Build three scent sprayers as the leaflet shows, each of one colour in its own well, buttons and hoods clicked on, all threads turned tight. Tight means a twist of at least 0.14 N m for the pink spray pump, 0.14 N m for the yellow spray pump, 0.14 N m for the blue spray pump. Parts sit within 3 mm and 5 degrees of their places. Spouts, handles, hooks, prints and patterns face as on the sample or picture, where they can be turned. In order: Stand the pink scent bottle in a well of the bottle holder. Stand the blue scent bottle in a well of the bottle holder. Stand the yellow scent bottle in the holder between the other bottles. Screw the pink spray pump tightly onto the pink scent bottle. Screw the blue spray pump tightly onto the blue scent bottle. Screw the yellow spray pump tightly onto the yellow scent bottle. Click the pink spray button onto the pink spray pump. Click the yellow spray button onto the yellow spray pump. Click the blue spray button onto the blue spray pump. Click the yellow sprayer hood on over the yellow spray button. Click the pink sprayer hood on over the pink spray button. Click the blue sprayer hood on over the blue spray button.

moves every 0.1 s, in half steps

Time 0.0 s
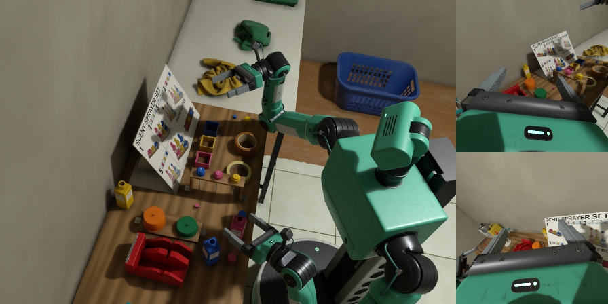C553 R516750505413512453459534585110e579832550 L534775395427513568567537564110e604847318

R504498498 L503498497
R504494498 L503494497
R503482497e500484500 L503482500e500484500
R501466499e501470499 L503468500e501470501
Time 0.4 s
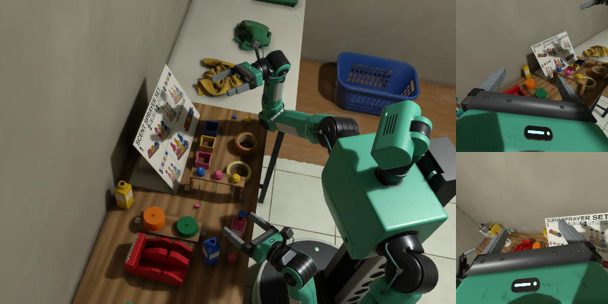C553 R516747504413512453459534585110e579831551 L534773395428513568567537564110e603845318

R504452498e500456500 L504454498e500458500
R504446498e497448506 L504446498e492452500
R504446498e497448506 L501446499e492450500
R503452500e499454501 L501452499e497456500
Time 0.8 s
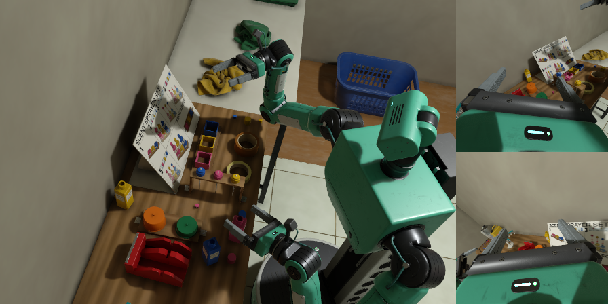C553 R516736505413512453459534585110e579820552 L534762395428513568567537564110e602835318

R503456497e500460497 L503458497e503460500
R503454497e500458500 L504456498e501458499
R504456498e501458499 L504456498e501458499
R504456498e501460499 L504456498e500458500
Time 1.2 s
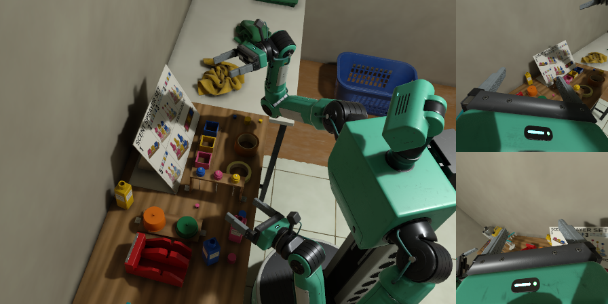C553 R516727505413512453459534585110e579811552 L534753395428513568567537564110e602826318

R504460498e501464496 L503460497e504462501
R503468497e505472491 L501470499e514468500
R503484497e505488491 L501484499e511482500
hold
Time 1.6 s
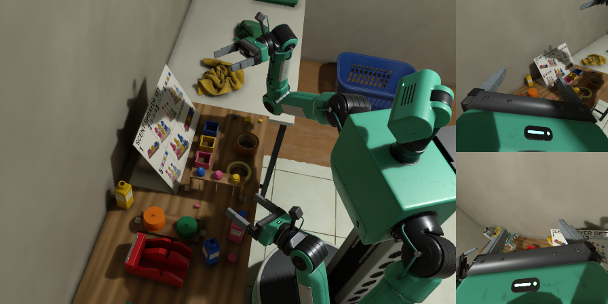C553 R516722504413512453459534585110e579805550 L534748395427513568567537564110e604819318

hold
hold
L504498498
R504496498500500500460 L506498497
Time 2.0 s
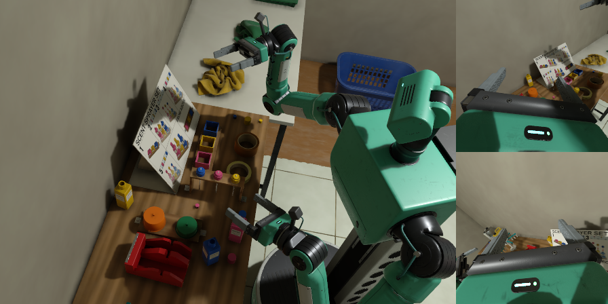C553 R516722505413512453459534585110e579805550 L534748395428513568567537564110e604819318

R497492492504498498500 L507496484
R487488482510496495500 L508496469
R473506461517494494500 L511494445
R462530442522492491500 L516492425
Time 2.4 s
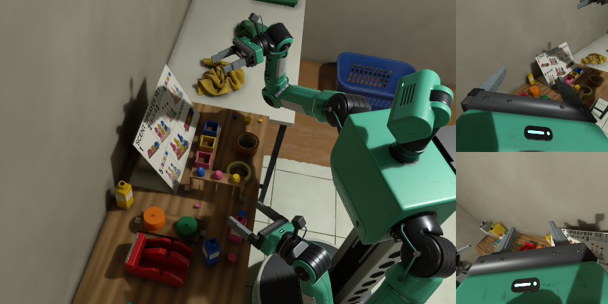C553 R511724499415520452458528586070e578799554 L536747387427513568567537564110e608818313

R461550430527488489500 L519494410
R467566427531486488500 L520496403
R477574429529484486500 L520498409501500501500e567494453
R484578430528484488500 L519500416e563498466
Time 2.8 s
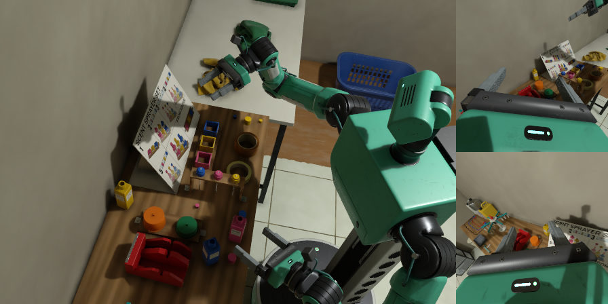C553 R504738484423539450451513586070e577791559 L540747367427513568567537565110e622816300

R491582431528482488500 L514502433
R499584431528480488500e480480501 L510500454
R509586432526480487500e476488494 L506500476
R516586433526480487500e471494487
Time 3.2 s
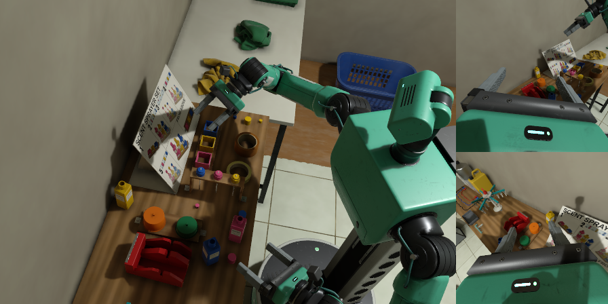C553 R504757469434556449440501580070e574787560 L541747358427512568567537565110e630816296

R527584437525480488500
R534584438524478487500 L503498500
R539584441524476487500
R544580442524476487500
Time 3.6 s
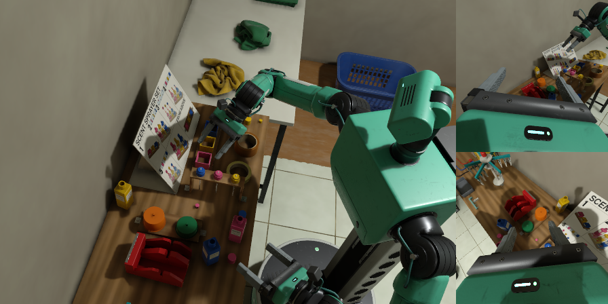C553 R511776456449571451427494568070e568788555 L541747358427512568567537565110e630816296

R549580445522476488500
R555578448521476487500
R559578452519474485500
R564574453519474485500
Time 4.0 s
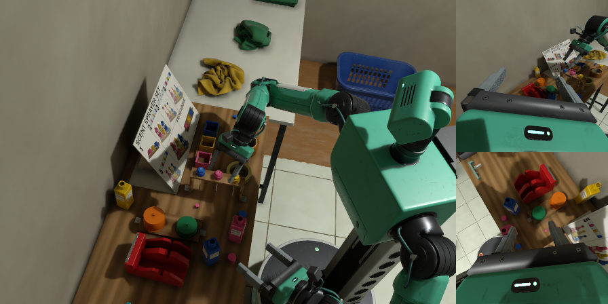C553 R522794445465582455415492552070e563794548 L541747358427512568567537565110e630816296

R568574457519474485500e486538457
R572572458518474484500
R572570461515474484500
R570566467514474485500
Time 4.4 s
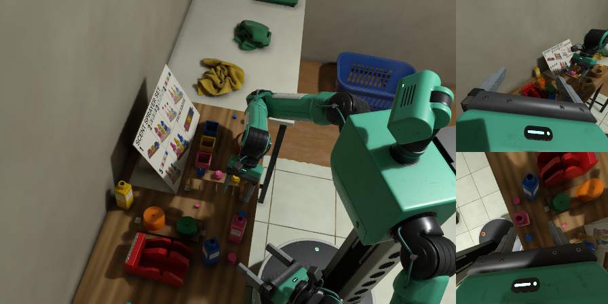C553 R537810436483591461406497534070e561801539 L541747358427512568567537565110e630816296

R556554476511478488500
R539538485508484491500
R521520492504492496500
hold
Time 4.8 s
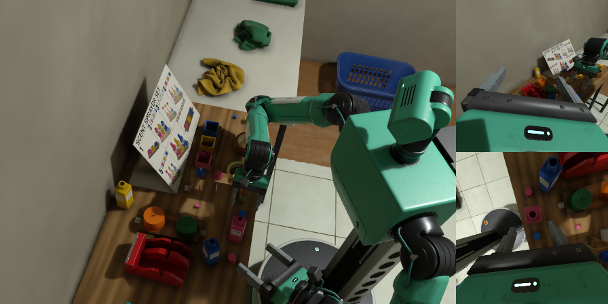C553 R544817433491593465403500524070e561805535 L541747358427512568567537565110e630816296

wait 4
L504498501
R503498500
hold
hold
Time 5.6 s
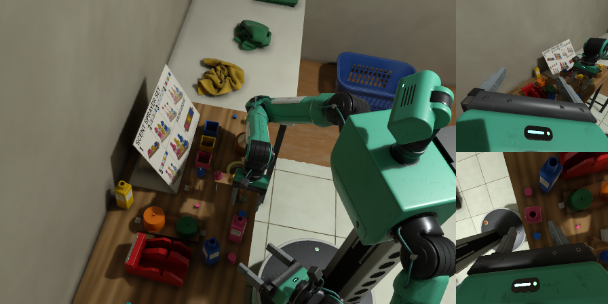C553 R544817433491593465403500525070e561805535 L541747358427512568567537565110e630816296

R496512493500502500500
R490530485500504500500
R488556475500506500500
R489574471500508503500
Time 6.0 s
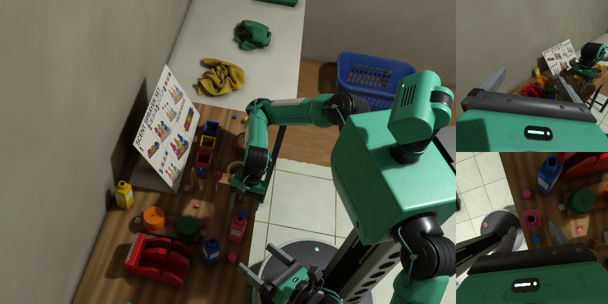C553 R542824430490593465404500527070e563808533 L541747358427512568567537565110e630816296

R494578472
R496566475
R497550480500500500500
R498534487
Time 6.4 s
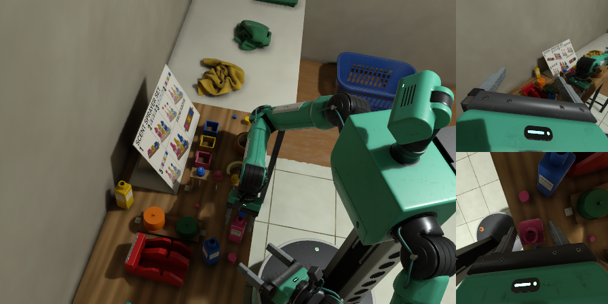C553 R541839424489593466404499529070e567814530 L541747358427512568567537565110e630816296

R500516494
R500504500
hold
R501498501
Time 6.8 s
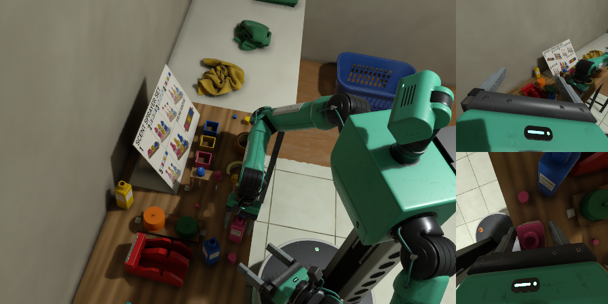C553 R541841423489593466404499529070e567815529 L541747358427512568567537565110e630816296

R501498501500500500460
R501498501500500500460
R501498501500500500460
R503498500500500500460
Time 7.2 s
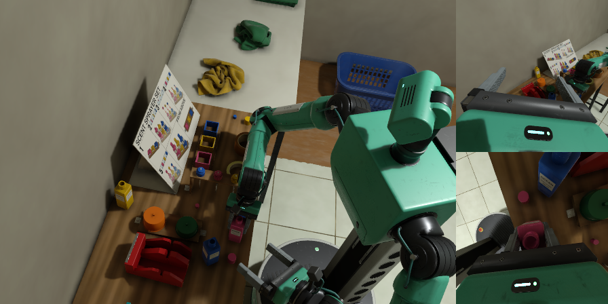C553 R541841423489593466404499529045e567815529 L541747358427512568567537565110e630816296

R503494500500500500490
R501480501500500500490
R500464503500500500490
R499440507500504500500
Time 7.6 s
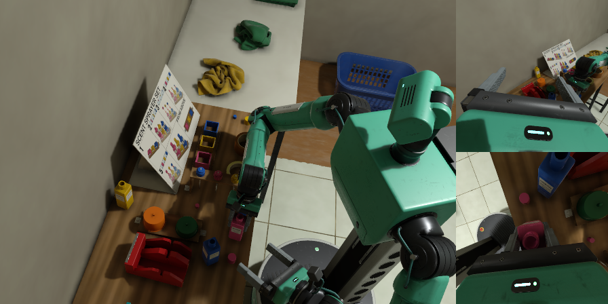C553 R540836424489593466404499530045e566814529 L541747358427512568567537565110e630816296

R496420516501510499500
R492414531503520497500e473482494
R486416547504530496500e473474505
R479422560504534496500e464442532
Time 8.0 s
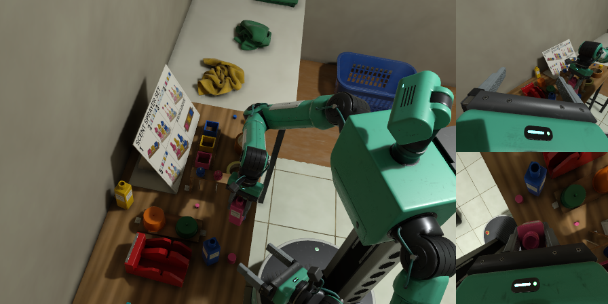C553 R538817431485594470411501546045e560809529 L541747358427512568567537565110e630816296

R475428567506534497500e461412556
R474436574506536497500e475412564
R473444579504536496500e492414570
R471450583503536497500e509426569
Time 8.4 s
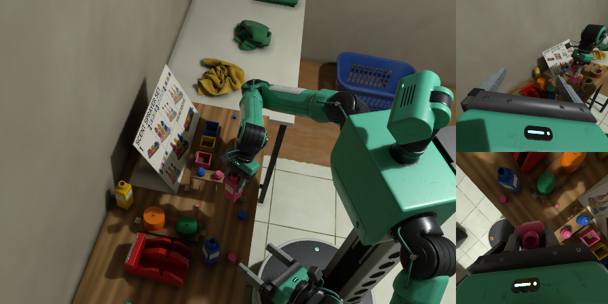C553 R531804447481595478427501568045e555791542 L541747358427512568567537565110e630816296

R467454587503536500500e523440563
R466462589503536500500e534450560
R464470590503536500500e541448561
R464478590501536501500 L503498500
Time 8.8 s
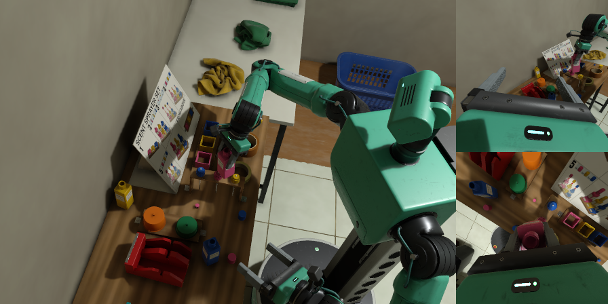C553 R523797467476596485447500585045e562778556 L541747358427512568567537565110e630816296

R463486594501536501500
R463496594503536503500
R462506593502536504500
R464522587500536503500
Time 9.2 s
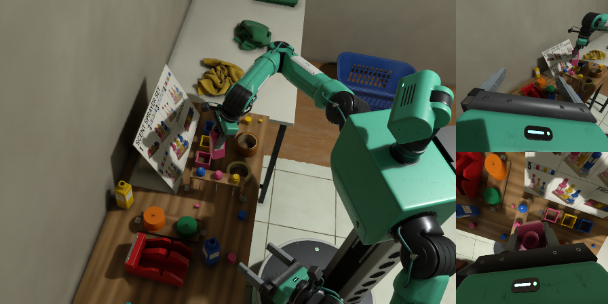C553 R515797487471595493472499596045e574766569 L541747358427512568567537565110e630816296

R466536583499536504500e552454535
R465550575500536506500
R468564563500536506500
R473574546499534507500
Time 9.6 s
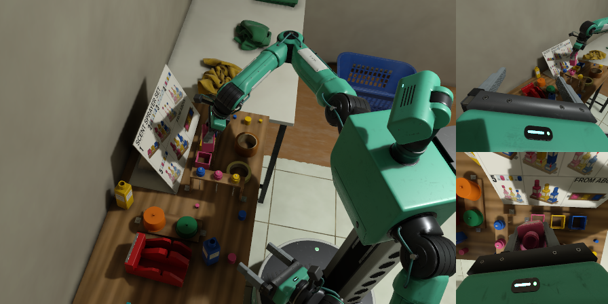C553 R507810502467594501499499600045e583758574 L541747358427512568567537565110e630816296

R480578530497532506500
R488562516497524506500
R496544507499516504500
R501522501500510503500
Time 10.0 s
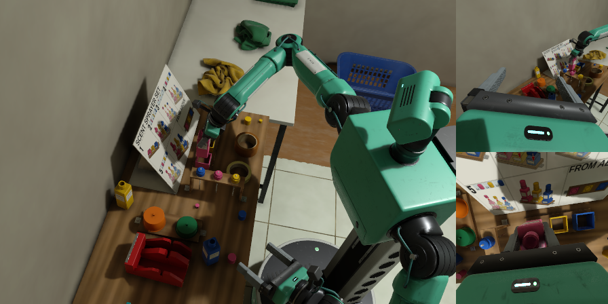C553 R504822506464593505515501599045e584761574 L541747358427513568567537565110e630816296

hold
hold
R501496499
R501500499
R504512498
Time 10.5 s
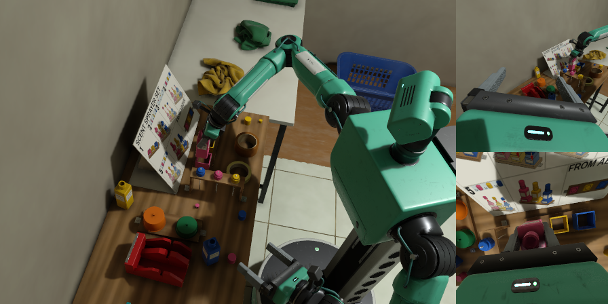C553 R504823506464593505516500599045e584762574 L541747358427512568567537565110e630816296

R508524500501500499500
R508532500501502499500
R504534498
R501534499
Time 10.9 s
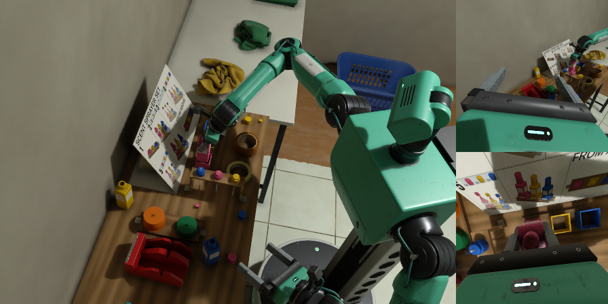C553 R505829506464593506517500599045e584765573 L541747358427512568567537565110e630816296

R503534500500500500500
R500532500
R500524500
R500512500
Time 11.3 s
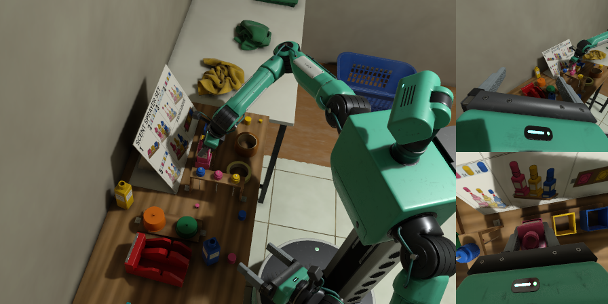C553 R505836506465594506517500599045e584769572 L541747358427512568567537565110e630816296

L503498500
hold
hold
Re496496499
Re490484499
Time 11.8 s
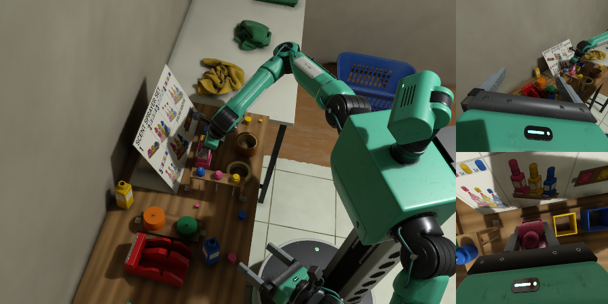C553 R505837506465593506517500599045e584769572 L541747358427512568567537565110e630816296

Re487478499
R500498500e487480499
Re487478499
Re487478499
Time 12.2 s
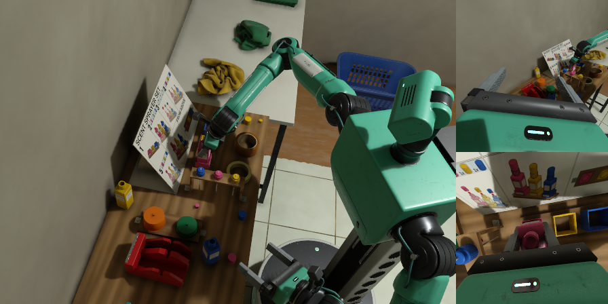C553 R505837506465593506517499599045e581764573 L541747358427512568567537565110e630816296

Re489482497
R500498497e489486497
Re489484497
hold
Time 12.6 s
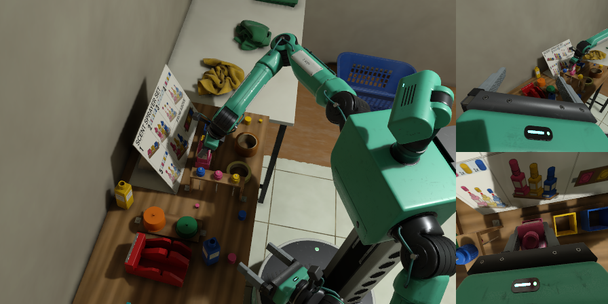C553 R505837506465593507517499599045e579759572 L541747358427512568567537565110e630816296

R500498500
hold
hold
R500498500500500500525
hold
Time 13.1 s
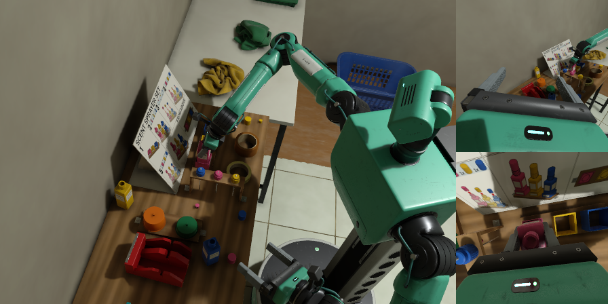C553 R505837506465594506517499599046e579759572 L541747358427512568567537565110e630816296

hold
hold
R504492498
R507474498
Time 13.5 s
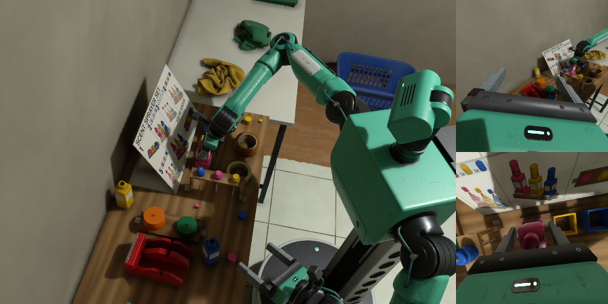C553 R505837506465594506517499599070e579759573 L541747358427512568567537565110e630815296

R511450497
R515426495500498500500
R521412484500494500500
R524416463500488500500
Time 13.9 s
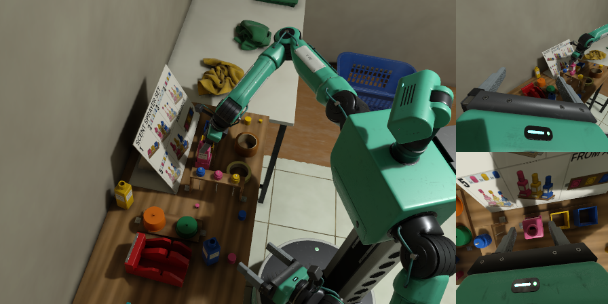C553 R508823504465593506515500599070e582753574 L541747359427512568567537565110e630815296

R525432438500484500500
R523450417500484500500e455530477
R521468405500482500500e438542464
R521480396500482500500
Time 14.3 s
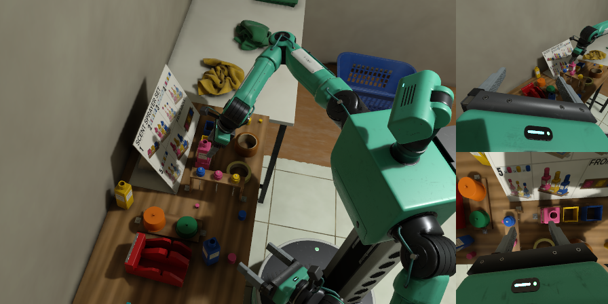C553 R512811488464593501503500600070e574758570 L541747358427512568567537565110e630816296

R521488396499482501500
R521496396499482501500
R520498398499482501500
R518502396499482501500
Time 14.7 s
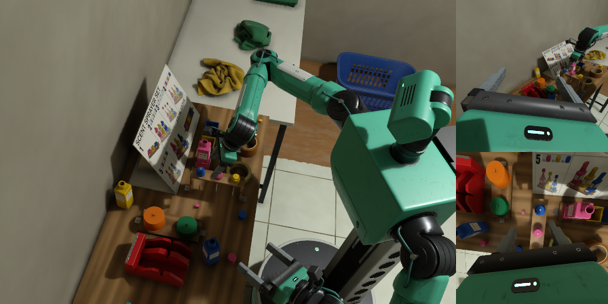C553 R516810465464593496489500599070e559770557 L541747358427512568567537565110e630816296

R517504398499482501500e433542417
R515508396500482503500
R515508396500482503500
R517510398499482501500
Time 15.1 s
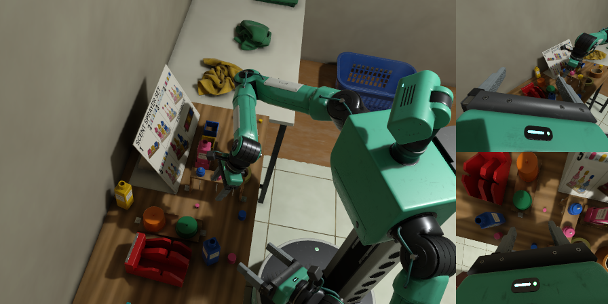C553 R519812442464593491476500597070e545780538 L541747358427512568567537565110e630816296

R516512399499482501500
R516516399497482503500
R516518399499482504500
R514522403499482504500
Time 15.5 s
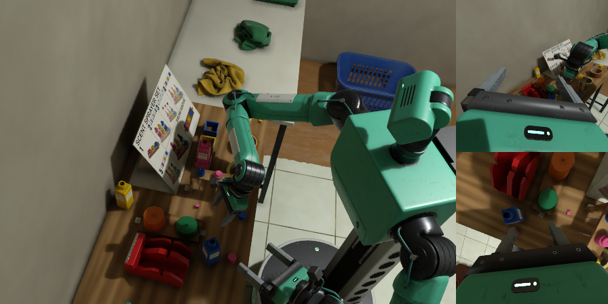C553 R522816420464592486463500593070e537787518 L541747358427512568567537565110e630816296

R510522416497484503500
R507524440499488501500
R503518467
R503508489499498501500
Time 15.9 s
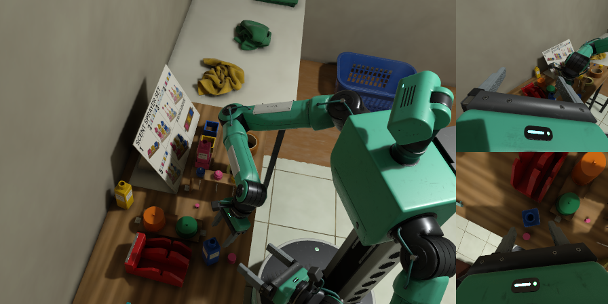C553 R524821407464592483455499589070e535790506 L541747358427512568567537565110e630816296

hold
hold
hold
hold
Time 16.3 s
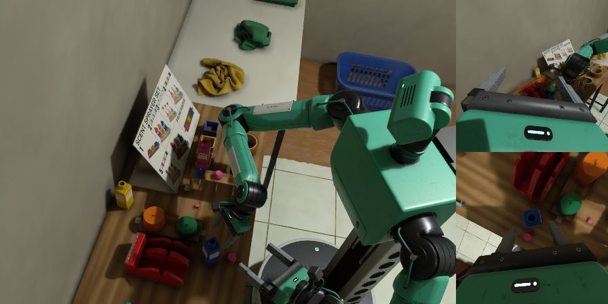C553 R524821406463591482455499589070e535791506 L541747358427512568567537565110e630816296

R494512500
R489528497
R481548493
R478560488500498500500e507514496
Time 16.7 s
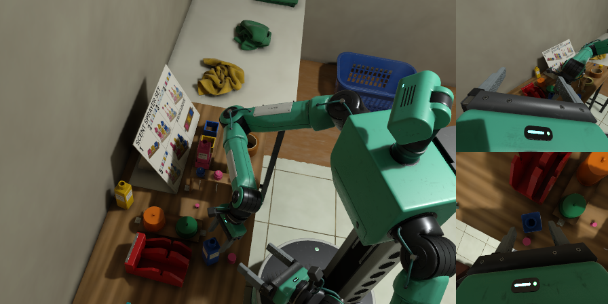C553 R520829405463591482455499589070e536793506 L541747358427512568567537565110e630816296

R477560487
R480550489500500500500
R486538492
R493526496
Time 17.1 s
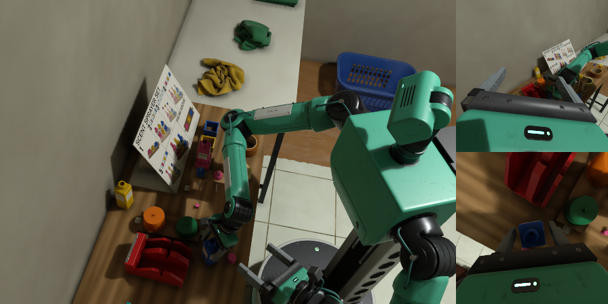C553 R516839403464591482454499589070e537796505 L541747358427512568567537565110e630816296

R497514500
hold
hold
hold
R500498500500500500460
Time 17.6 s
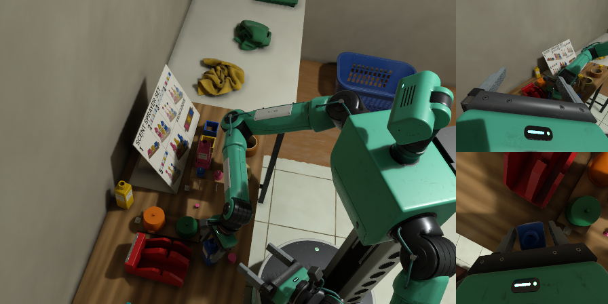C553 R516841403464591482454499589069e538796505 L541747358427512568567537565110e630816296

R500498500500500500460
R503498500500500500460
R503498503500500500490
R501488501500500500490
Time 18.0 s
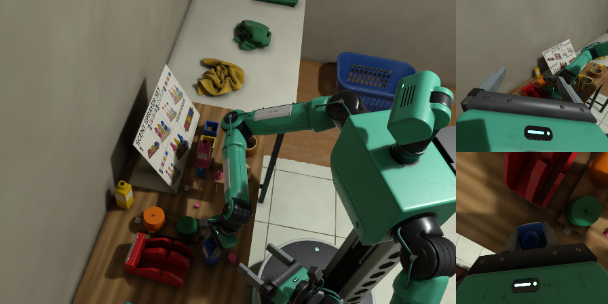C553 R516841403464592482454499589045e538796505 L541747358427512568567537565110e630816296

R501472501499500501490
R503452506
R503430517500502500500
R501416534501506499500
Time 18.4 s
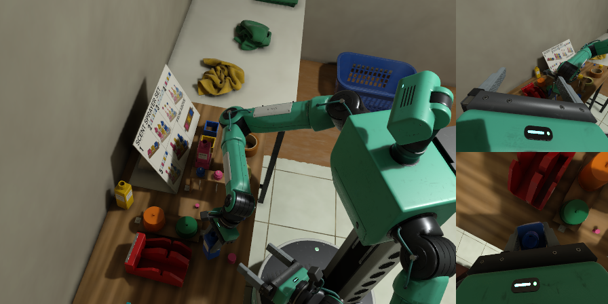C553 R516829405463591482455499589045e536793506 L541747358427512568567537565110e630816296

R502416554501508499500
R501422569501510499500
R501430581501512499500
R501438586500512500500e509460569
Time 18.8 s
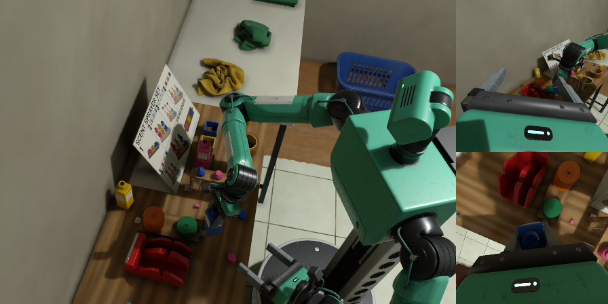C553 R516813420463592485462499593045e535785516 L541747358427512568567537565110e630816296

R501444592500512500500e516458576
R501450595501512499500
R501454595501512499500
R501458598501512499500
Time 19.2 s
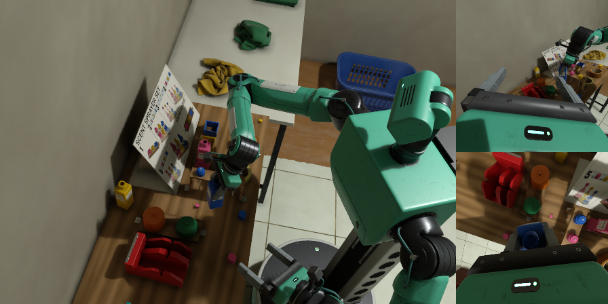C553 R516802440462592489471500596045e540777533 L541747358427512568567537565110e630816296

R501464600500512500500
R502470603500512500500
R502474603503512500500
R502478603503512500500
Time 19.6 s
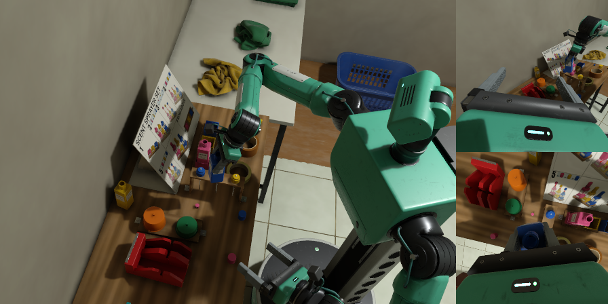C553 R516796462462592493480499598045e552768552 L541747358427512568567537565110e630816296

R500482602500512500500
R502486603500512500500
R502492606500512500500
R502496603500512500500
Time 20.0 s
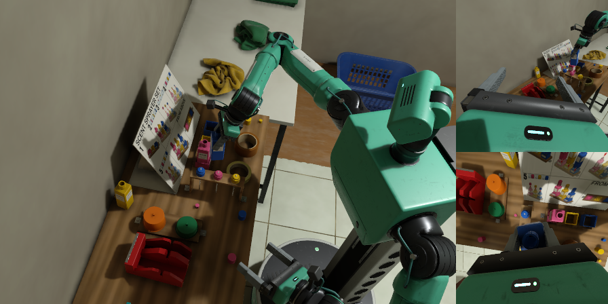C553 R515794485461592496488500599045e572756569 L541747358427512568567537565110e630816296

R499500603500512500500
R499506603501512499500
R500512602501512501500
R500518602501512501500
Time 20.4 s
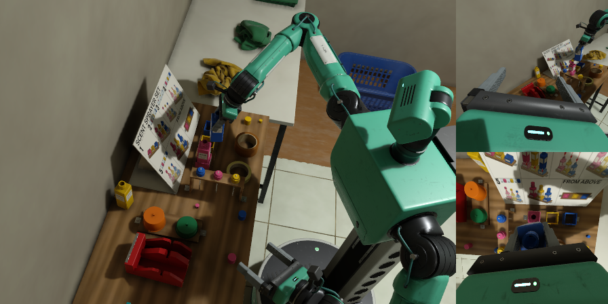C553 R515796507461592499497500600045e593740579 L541747358427512568567537565110e630816296

R500522599500512500500e571444512
R499528600500512500500e564456508
R499534598500512500500
R498542592501512501500
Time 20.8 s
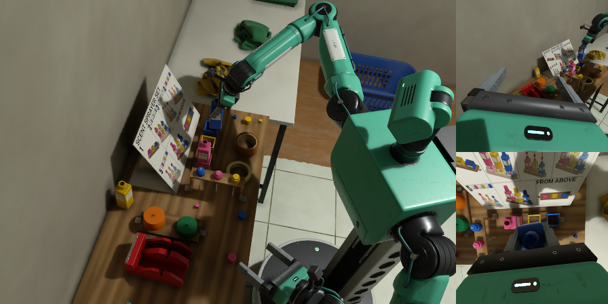C553 R514803529461592503507500600045e607729580 L541747358427512568567537565110e630816296

R497550588501512501500
R495558578500512503500
R493566568499512501500
R496562548500510500500
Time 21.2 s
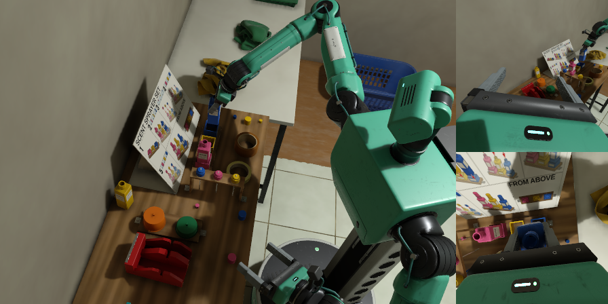C553 R513817546460592506515500599045e610726580 L541747359427512568567537565110e630816296

R497552527501508501500
R499530510
R501512501
hold
